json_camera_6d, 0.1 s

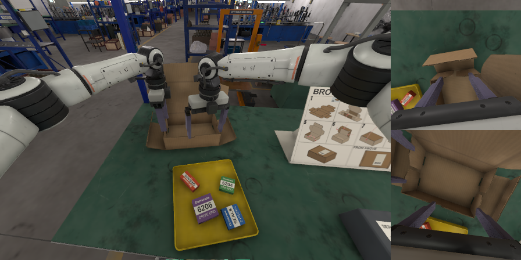R 41 6 546, -2 72 69, 96 -19 23, 126. L -138 -36 585, 1 74 67, -8 -67 74, 79. Base. Head 0 46. Camera 483, 0 -70 -71
{"right": {"position": [0.041, 0.006, 0.546], "rotation": [-0.295, -0.667, 0.685, 0.955, -0.191, 0.226], "gripper": 0.126}, "left": {"position": [-0.138, -0.036, 0.585], "rotation": [-0.996, 0.061, -0.057, -0.083, -0.666, 0.741], "gripper": 0.079}, "base": [0.000, 0.000, 0.000], "head": [0.001, 0.799]}

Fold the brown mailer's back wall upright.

{"right": {"position": [0.042, 0.020, 0.561], "rotation": [-0.292, -0.662, 0.690, 0.956, -0.175, 0.237], "gripper": 0.127}, "left": {"position": [-0.137, -0.015, 0.596], "rotation": [-0.997, 0.057, -0.048, -0.075, -0.704, 0.706], "gripper": 0.080}, "base": [0.000, 0.000, 0.000], "head": [0.000, 0.797]}
